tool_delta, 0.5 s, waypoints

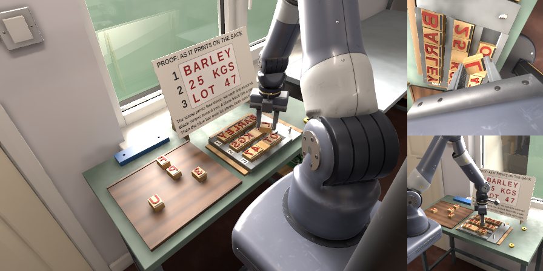R 166 537 701, -1 100 0, 95 1 -32, 39. Base. Camera 621, -5 63 78, 100 8 0

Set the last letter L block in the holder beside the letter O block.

R532547514500501563490 B500500500
